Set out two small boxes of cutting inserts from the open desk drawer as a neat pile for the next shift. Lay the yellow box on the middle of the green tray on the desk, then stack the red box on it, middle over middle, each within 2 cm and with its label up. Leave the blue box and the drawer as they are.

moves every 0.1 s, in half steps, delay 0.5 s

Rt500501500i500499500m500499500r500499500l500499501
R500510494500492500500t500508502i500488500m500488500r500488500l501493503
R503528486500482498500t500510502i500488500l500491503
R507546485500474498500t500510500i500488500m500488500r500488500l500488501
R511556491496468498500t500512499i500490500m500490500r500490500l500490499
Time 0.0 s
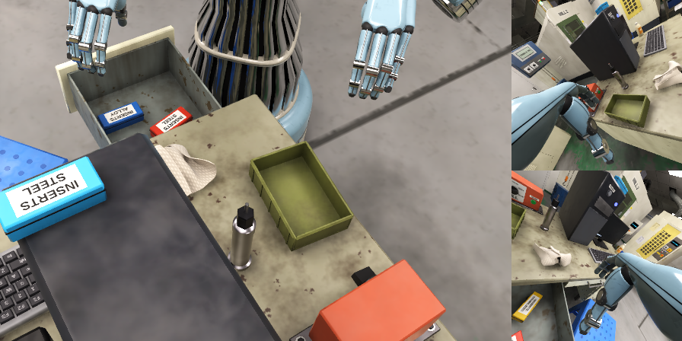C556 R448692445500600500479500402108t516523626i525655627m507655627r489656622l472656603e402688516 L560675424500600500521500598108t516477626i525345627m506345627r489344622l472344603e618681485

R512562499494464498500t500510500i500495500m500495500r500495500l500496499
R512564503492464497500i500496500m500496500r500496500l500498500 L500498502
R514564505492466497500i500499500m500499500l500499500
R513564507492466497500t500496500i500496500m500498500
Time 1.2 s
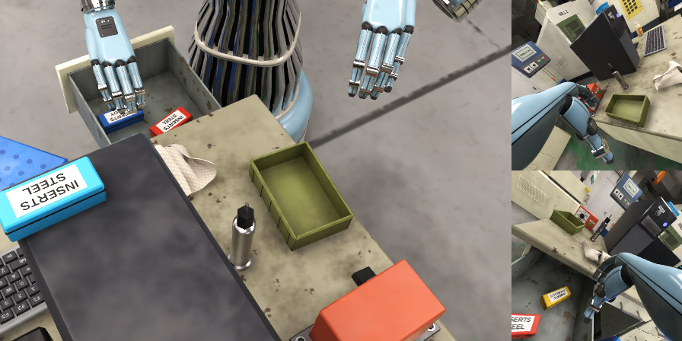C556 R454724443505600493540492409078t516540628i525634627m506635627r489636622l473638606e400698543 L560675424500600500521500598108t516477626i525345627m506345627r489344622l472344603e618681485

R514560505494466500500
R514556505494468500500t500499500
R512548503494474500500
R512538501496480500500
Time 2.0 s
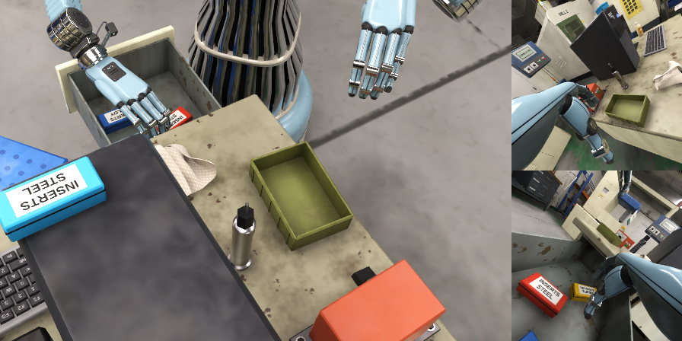C556 R460751445512599488579483441075t516544628i525635628m506635627r489636622l473638606e402702541 L560675424500600500521500598108t516477626i525345627m506345627r489344622l472344603e618681485

hold
R504514504498492500500
R512528505496482500500
R531536492498474502500
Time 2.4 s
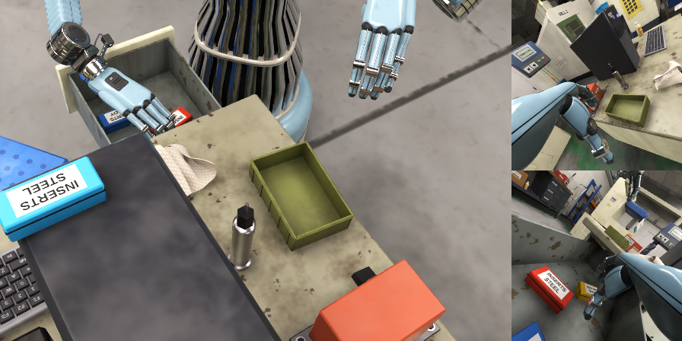C556 R462755445513598487584482449075t516543628i525635628m506635627r489636622l473638606e406706538 L560675424500600500521500598108t516477626i525345627m506345627r489344622l472344603e618681485

R546538480501472508500
R548538474509478515500
R542536475514488519500
R526528476515500517500
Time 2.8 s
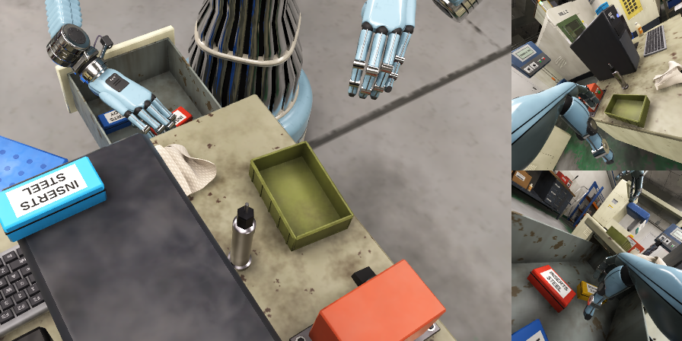C556 R462758446514598487586482452075t516543628i525635628m506635627r489636622l473638606e406706538 L560675424500600500521500598108t516477626i525345627m506345627r489344622l472344603e618681485

R510518475511510513500
R502510472505514508500
R500504472502512504500
R499500482
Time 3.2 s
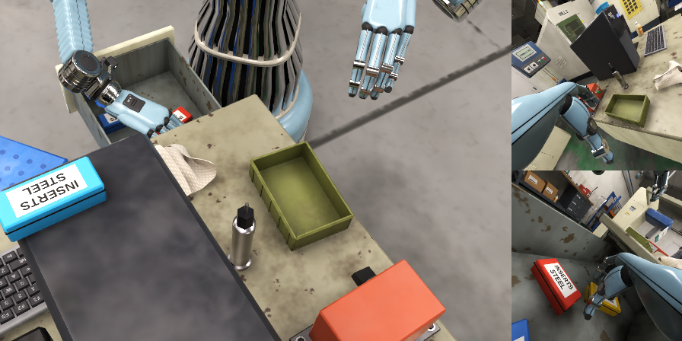C556 R471766442509599493594490468075t516543628i525635628m506635627r489636622l473638606e413709525 L560675424500600500521500598108t516477626i525345627m506345627r489344622l472344603e618681485

hold
hold
hold
Rt501507500i500494500m500492500r500493501l499498500
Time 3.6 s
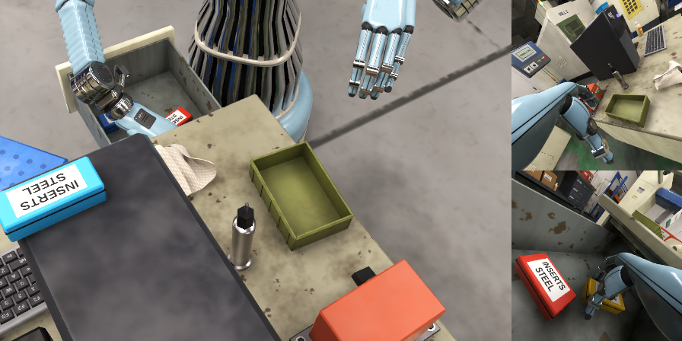C556 R473770436500600501592500462075t516543628i525635628m506635627r489636622l473638606e417708516 L560675424500600500521500598108t516477626i525345627m506345627r489344622l472344603e618681485

Rt501509501i502492501m501492500r500492501
Rt501512501i502492501m502492500r499492501l499498500
Rt501512501i502492501m501493500r499492500l500498500
Rt502513500i502492500m500493500r499492500l500498500
Rt502513499i501492500m500494500r500492500l500498500
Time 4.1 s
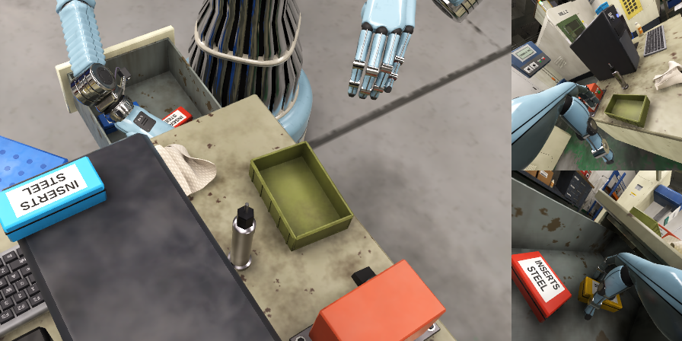C556 R473770435500600500592500460075t516543628i525635628m506634627r489635622l473638606e418708515 L560675424500600500521500598108t516477626i525345627m506345627r489344622l472344603e618681485

Rt502513499i500492500m500494500r500493500l500498500
Rt501513498i500492499m500494499r501493499l501498500
Rt501513498r501493499l501498500
Rt500513498l500498500
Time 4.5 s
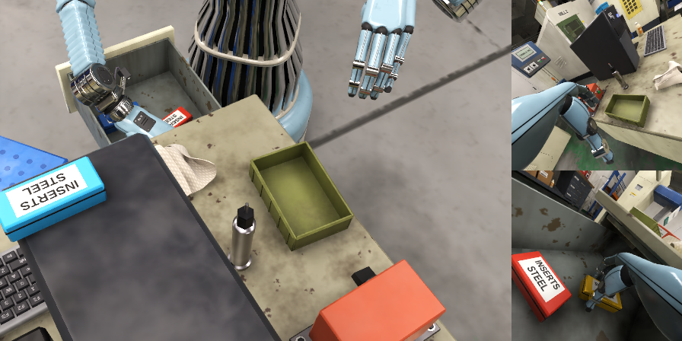C556 R473770435500600500592500460049t518558629i527623629m508623627r488625623l472635606e418708515 L560675424500600500521500598108t516477626i525345627m506345627r489344622l472344603e618681485

Rt500510499i499494500m500494500l500498500
hold
R498500502
R487496507498502500500
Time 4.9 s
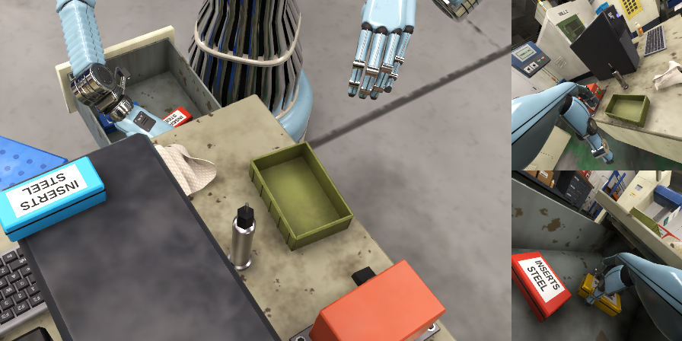C556 R473770435500600500592500460038t520565629i529619629m508620627r488621623l472632606e418708515 L560675424500600500521500598108t516477626i525345627m506345627r489344622l472344603e618681485

R473490514496500500500
R456480521494498498500
R448468526490496497500
R455444536486498497500
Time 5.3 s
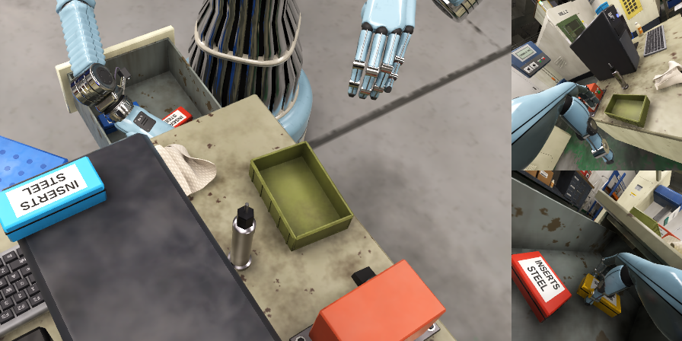C556 R473770435500600500592500460037t521565630i529619629m508619628r488619623l472630606e418708515 L560675424500600500521500598108t516477626i525345627m506345627r489344622l472344603e618681485

R470424548486500495500
R492410544492508497500e449460560
R514402529496516500500e452452542
R529398516498520500500e462452523
